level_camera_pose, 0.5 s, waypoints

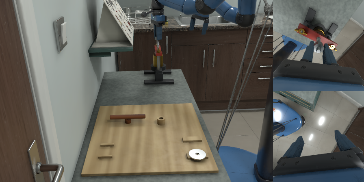R 374 377 1768, -15 99 2, -57 -11 81, 94. L 107 358 1553, 0 100 0, -30 0 95, 29. Base. Camera 1408, -2 40 91, 100 4 0
R593594692485599502443489581094 L527590638500600500470500595029 B500500500

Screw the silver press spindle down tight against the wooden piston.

R593594692485599502441489580094 L527589638500600500559500581040
